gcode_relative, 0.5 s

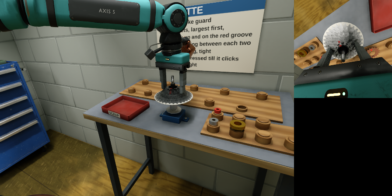R 750 0 127, 0 0 -100, -39 92 0, 71. Base. Camera 473 -503 351, 30 86 -41, 93 -37 -10

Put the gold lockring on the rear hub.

G91 G1 X0.5 Y-1.9 Z64.0
